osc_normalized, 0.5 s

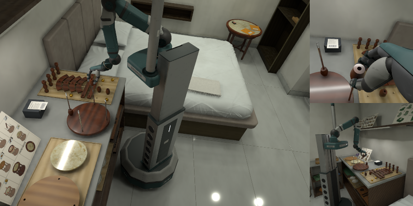R 318 351 1052, -14 45 -88, 95 30 0, 28, tips 16 24 124, 25 67 126, 6 68 125. Base. Camera -781 835 2048, 49 -51 -71, -63 -77 11

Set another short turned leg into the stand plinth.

[0.007, 0.004, -0.110, 0.000, 0.000, 0.000, 0.72, 0.000, 0.000, 0.000, 0.000, 0.000, 0.000, 0.000, 0.000, 0.000, 0.000, 0.000, 0.000]
